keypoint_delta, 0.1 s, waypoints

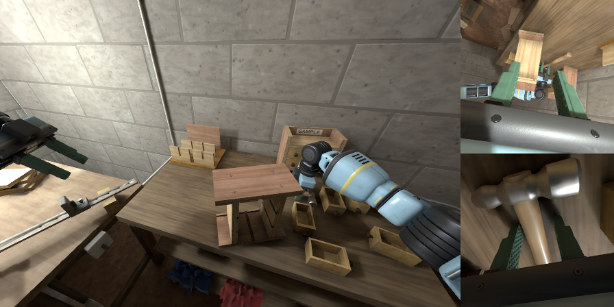R 280 499 434, -5 100 2, -28 1 -96, 40. L -368 226 278, 70 71 4, -4 -1 100, 44. Base. Head 1 35. Camera 1332, 0 57 82, 100 0 0

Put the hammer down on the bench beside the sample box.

R501493499501500506499500498 L500500500500501500500501500 B500500500 E499500
